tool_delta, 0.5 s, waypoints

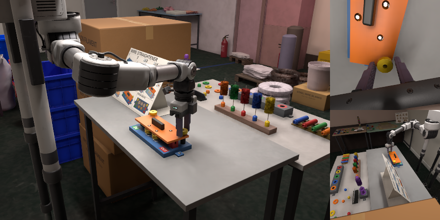R 66 480 980, 0 100 0, 54 0 84, 42. Base. Camera 550, 0 38 93, 100 0 0

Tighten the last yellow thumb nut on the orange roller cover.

R500500500500500375500 B500500500
